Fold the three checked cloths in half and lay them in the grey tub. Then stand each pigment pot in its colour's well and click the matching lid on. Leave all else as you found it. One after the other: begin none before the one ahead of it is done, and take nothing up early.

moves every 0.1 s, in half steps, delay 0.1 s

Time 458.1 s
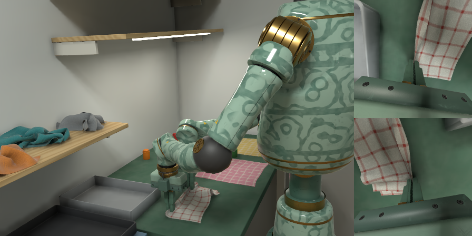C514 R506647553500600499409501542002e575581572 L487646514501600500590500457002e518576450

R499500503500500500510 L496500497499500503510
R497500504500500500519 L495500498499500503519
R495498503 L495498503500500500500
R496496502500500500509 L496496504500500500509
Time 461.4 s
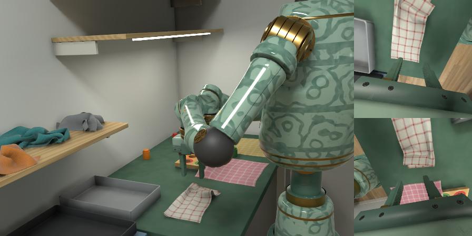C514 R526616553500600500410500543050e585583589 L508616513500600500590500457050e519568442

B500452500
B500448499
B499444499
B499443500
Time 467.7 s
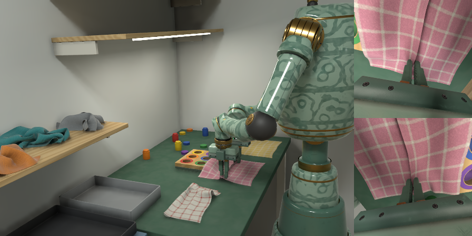C514 R559648617500600500410500543006e627588643 L539648578500600500590500457007e561577511

hold
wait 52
R502500499 L502500499
R502492499 L501492497
R500476500500500500495 L501478497
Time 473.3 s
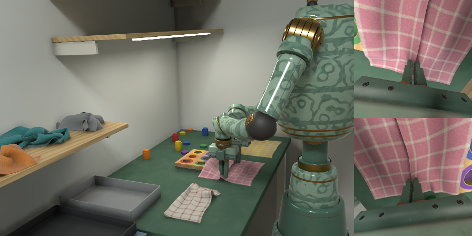C514 R559648617500600500410500543004e627588643 L539647578500600500590500457005e561577511

R500462500 L499464498500500500495
R498460501e497498499 L495460498
R494458501 L493458499
R489458501 L491458500
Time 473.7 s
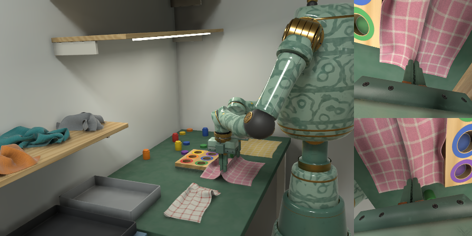C514 R559641617499600500410499543002e626588644 L539641578499600500590500457002e559575509

R488458504 L490458498
R488460504 L488460499
R487460502 L487460500
R486460503 L487460500
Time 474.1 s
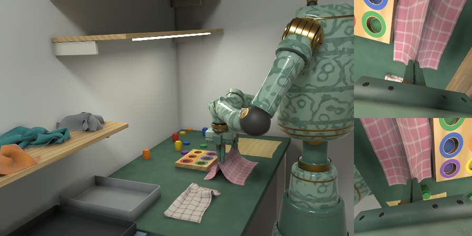C514 R556631618500600500410499543002e622586647 L537630578500600500590500457002e556572508

R484460504 L485460501
R483462506e469484522 L482462505
R482464509 L483464506
R480464510 L481464507e483492511
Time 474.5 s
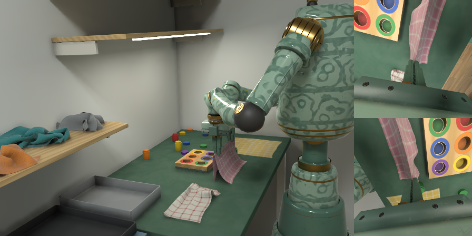C514 R552622619499600500410499543002e616583650 L533622579500600500590501457002e552569508

R480468510 L481468507
R486476507 L485478505
R492484506 L490486503
R497494504 L496492502
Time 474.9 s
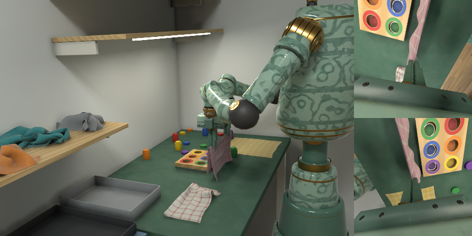C514 R548616620500600500410500543002e610580653 L529616580500600500590500457002e548567510

hold
hold
hold
hold
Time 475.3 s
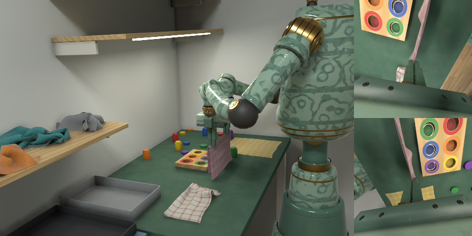C514 R548616621500600500410500543002e610580654 L529615580500600500590500457002e547567511

hold
hold
hold
hold
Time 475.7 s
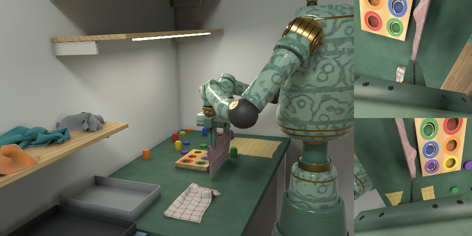C514 R548616621500600500410500543002e610580654 L529615580500600500590500457002e547567511

hold
hold
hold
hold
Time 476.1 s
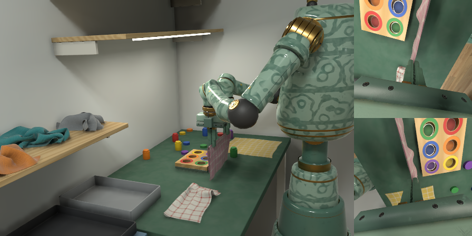C514 R548616621500600500410500543002e610580654 L529615580500600500590500457002e547567511

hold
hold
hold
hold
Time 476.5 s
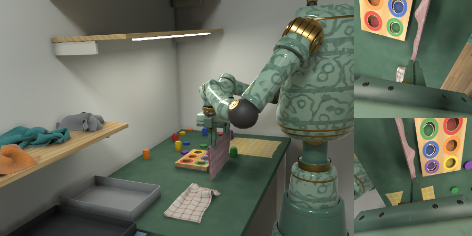C514 R548616621500600500410500543002e610580654 L529615580500600500590500457002e547567511

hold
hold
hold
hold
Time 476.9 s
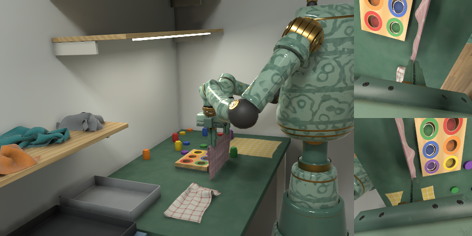C514 R548616621500600500410500543002e610580654 L529615580500600500590500457002e547567511

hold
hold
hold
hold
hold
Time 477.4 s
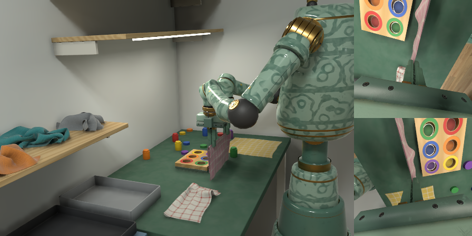C514 R548616621500600500410500543002e610580654 L529615580500600500590500457002e547567511

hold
R504502498 L503504496
R507508496 L506510495
R515516495 L514516493
R521524492 L521522489
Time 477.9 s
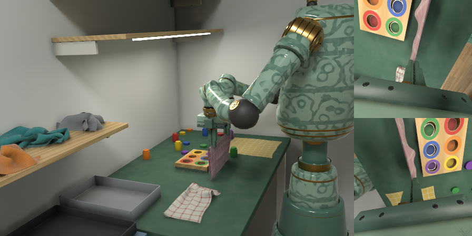C514 R549616620500600500410500543002e611580653 L529616580500600500590500457002e548567510

R524526490 L525526487
R526526489 L525526487
R528526488 L527526487
R528526488 L529526486
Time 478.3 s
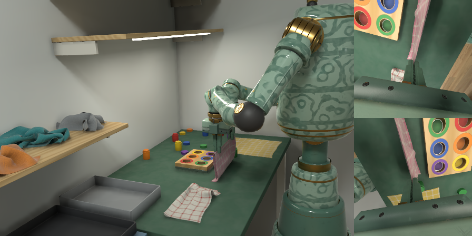C514 R553621618500600500410500543002e616584650 L534621578500600500590500457002e552569508

R528524488e526510494 L529526486
R529524487e527510495 L529524486
R529524487 L529524486
R528524488 L529526486
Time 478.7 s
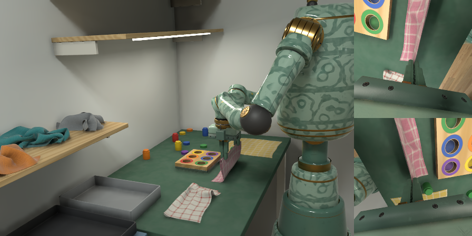C514 R560628615500600500410500543002e623586648 L540627575500600500590500457002e556571505

R528524488 L527524487
R526526489 L527524487
R526528489 L527526487
R525528487 L525528487500500500500
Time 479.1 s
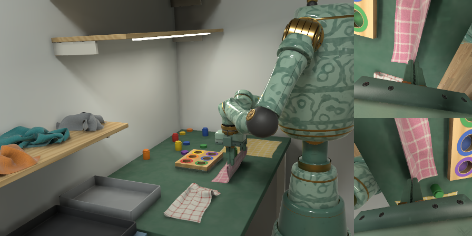C514 R566634612500600500410500543002e629589645 L546633572500600500590500457002e560572502

R523528488500500500500e525506492 L525528487
R524528490 L525528487
R526528489 L523528488e525508492
R526526489 L525528487
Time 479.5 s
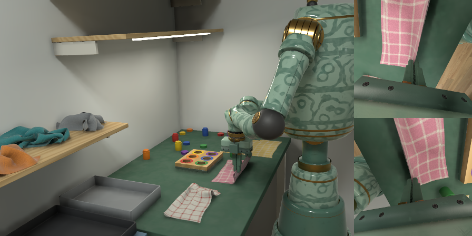C514 R571640610500600500410500543002e635590643 L552639570500600500590500457002e564573499

R526524489 L525526487
R524520490 L523520488
R519516493 L520514490
R513510495 L513508494
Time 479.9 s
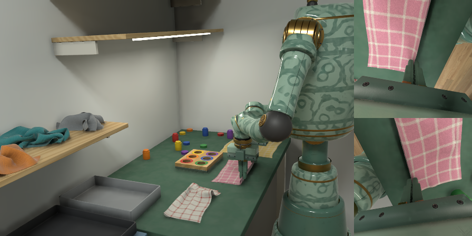C514 R576645607500600500410500543002e641591640 L557645567500600500590500457002e569574498

R505504497 L507504496
hold
hold
hold
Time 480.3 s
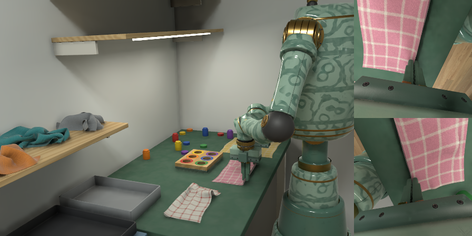C514 R578647606500600500410500543002e643591639 L559646566500600500590500457002e570574497

R503498501500500500510 L502500499500500500510
R504498500500500500519 L504500498500500500519
R505498497 L505498497
R505498497500500500509 L505496497500500500509
R505498497
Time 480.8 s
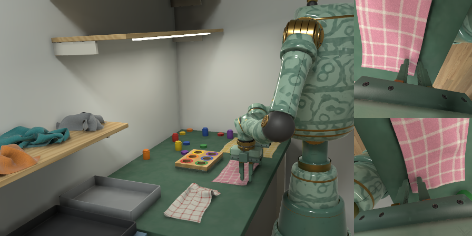C514 R578647606500600500410500543021e643591639 L559646566500600500590500457021e570574496

R504498498 L504498498
R502498499
hold
hold
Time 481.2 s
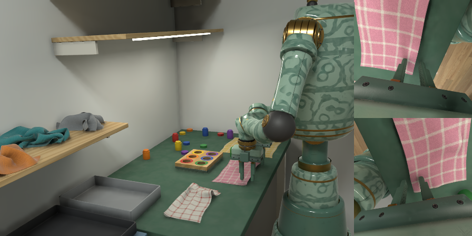C514 R579646606500600500410500543030e644591639 L560646565500600500590500457030e570574496

R500490500500500500506 L499490503500500500506
R499476503500500500520e490502516 L499478503500500500520
R496458506e484500526 L496460506
R493444513e477498530 L493446513
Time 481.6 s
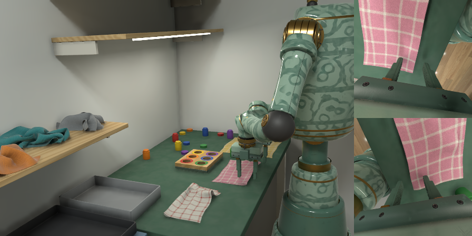C514 R579643606500600500410500543050e643591640 L560642566500600500590500457050e570574496

R488442524e470496538 L488444524
R482446536 L482448536
R482454549 L480456550
R484464557 L484464557
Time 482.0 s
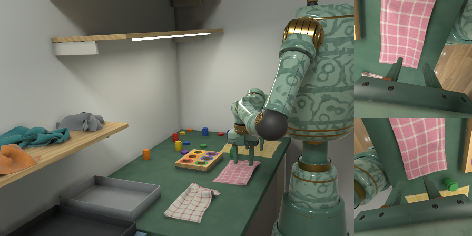C514 R577632611499600500410499543050e638590648 L557632571499600500590501457050e566573499

R491476563 L491476563
R497486569 L498486568
R504494574e513494552 L506492573
R506498575e519492551 L507496577
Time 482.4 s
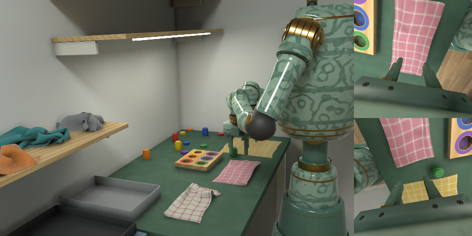C514 R574626627499600500410500543050e636589659 L555626586500600500590500457050e561578513

R506500575 L507498577
R506500575 L508498574
R509500572 L509500572500500500500
R509500567 L507498568
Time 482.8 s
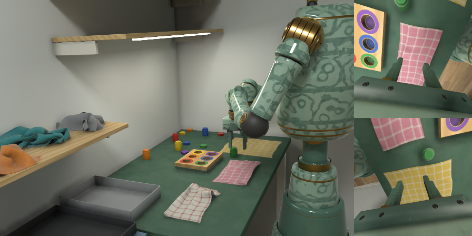C514 R576626643499600500410500543050e641587669 L557626603500600500590500457050e560581530

R504498552 L505498551
R503498532 L505498531
R502500513 L500498513
R501500502 L499500503
